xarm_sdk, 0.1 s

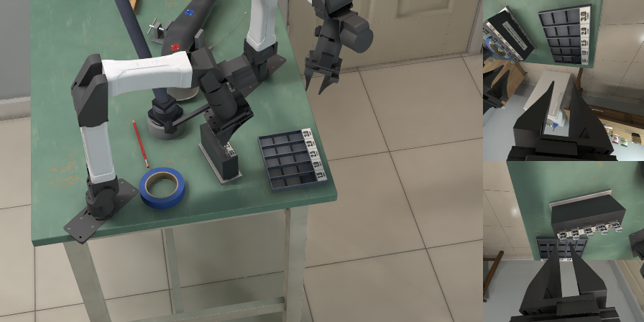R 228 -39 945, 11 26 -96, -91 41 0, 20. L 335 181 1011, 5 -49 -87, 86 46 -21, 30. Camera 1092 -954 2385, -42 48 -77, 77 64 -2
right.set_servo_cartesian([227.6, -38.9, 944.5, 179.7, 16.7, -114.3])
right.set_gripper_position(225)
left.set_servo_cartesian([335.3, 181.4, 1011.0, -166.4, 26.3, 124.5])
left.set_gripper_position(339)

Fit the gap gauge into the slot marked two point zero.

right.set_servo_cartesian([218.0, -59.1, 971.6, 179.8, 17.0, -114.4])
left.set_servo_cartesian([335.2, 181.3, 1011.0, -166.4, 26.3, 124.4])
